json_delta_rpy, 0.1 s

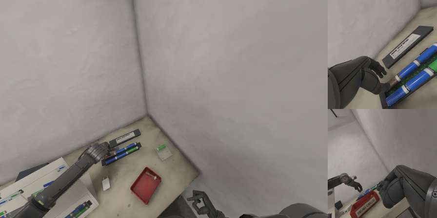R 212 -137 84, 31 95 -8, 90 -26 34, 0, tips 17 37 68, 15 37 103, 5 36 63, -8 34 56, -19 33 50. L 506 272 57, 1 -1 -100, -93 -36 -1, 20, tips 13 -23 104, 20 -56 105, 5 -56 105, -8 -34 54, -18 -33 48. Base. Camera 134 -12 703, 74 -11 -67, -15 -99 0

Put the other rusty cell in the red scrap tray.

{}
